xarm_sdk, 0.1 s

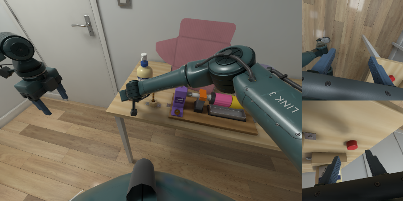R 615 76 67, 66 19 -72, -29 96 -1, 56. L 461 329 180, 0 0 -100, 96 -28 -1, 74. Base. Head -3 44. Camera 111 -4 521, 71 -3 -70, -5 -100 0
right.set_servo_cartesian([614.9, 75.7, 66.9, -179.2, 43.5, -162.6])
right.set_gripper_position(432)
left.set_servo_cartesian([461.2, 329.3, 179.6, -179.7, -0.1, 73.5])
left.set_gripper_position(572)
base.move(0.0, 0.0, 0.0)
head.move(-2.8, 44.3)

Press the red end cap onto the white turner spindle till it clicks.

right.set_servo_cartesian([621.9, 74.5, 58.7, -179.6, 44.3, -162.7])
left.set_servo_cartesian([461.0, 329.7, 179.5, -179.7, -0.1, 73.6])
base.move(0.1, 0.2, 0.0)
